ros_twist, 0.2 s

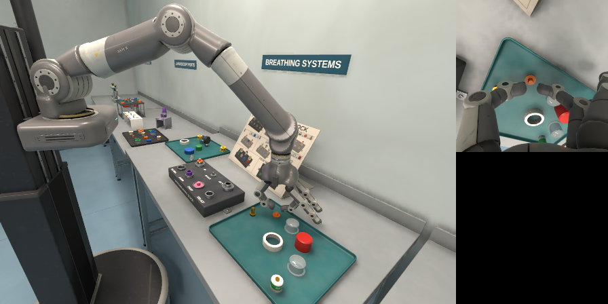R 692 -275 38, 6 -6 -100, 76 -64 8, 18, tips 0 -22 158, 30 124 157, 0 19 160, -30 124 157. Base. Camera 355 -786 487, 26 88 -39, 96 -27 4

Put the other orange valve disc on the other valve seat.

twist: {linear: {x: 0.001, y: -0.002, z: -0.003}, angular: {x: 0.00, y: 0.00, z: 0.00}}
gripper: {position: 0.018}
thumb: {thumb_x: 0.000, thumb_y: 0.000, thumb_z: 0.000}
index: {index_x: 0.000, index_y: 0.000, index_z: 0.000}
middle: {middle_x: 0.000, middle_y: 0.000, middle_z: 0.000}
ring: {ring_x: 0.000, ring_y: 0.000, ring_z: 0.000}
cmd_vel: {linear: {x: 0.000, y: 0.000}, angular: {z: 0.00}}
